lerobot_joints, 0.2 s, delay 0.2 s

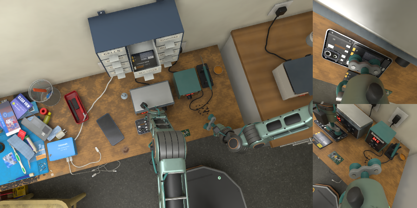R joints 87 23 47 117 5 60 84, 502 -51 112, 70 32 -64, 68 -57 46, 40. L joints 97 -12 -7 76 -8 -20 -154, 573 181 9, 1 1 -100, 22 -98 0, 40. Torso joints 750. Camera 395 223 1281, 21 -5 -98, -25 -97 0
{"right_j1.pos": 86.7, "right_j2.pos": 23.1, "right_j3.pos": 47.2, "right_j4.pos": 116.8, "right_j5.pos": 5.0, "right_j6.pos": 60.1, "right_j7.pos": 83.7, "right_grip.pos": 100, "left_j1.pos": 96.7, "left_j2.pos": -11.7, "left_j3.pos": -6.5, "left_j4.pos": 76.1, "left_j5.pos": -7.9, "left_j6.pos": -19.7, "left_j7.pos": -153.6, "left_grip.pos": 100, "t1.pos": 749.9}

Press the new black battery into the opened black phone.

{"right_j1.pos": 86.8, "right_j2.pos": 23.2, "right_j3.pos": 47.3, "right_j4.pos": 116.8, "right_j5.pos": 5.1, "right_j6.pos": 60.1, "right_j7.pos": 83.7, "right_grip.pos": 100, "left_j1.pos": 108.9, "left_j2.pos": -12.9, "left_j3.pos": -4.6, "left_j4.pos": 95.6, "left_j5.pos": -6.6, "left_j6.pos": -4.6, "left_j7.pos": -154.8, "left_grip.pos": 100, "t1.pos": 749.4}
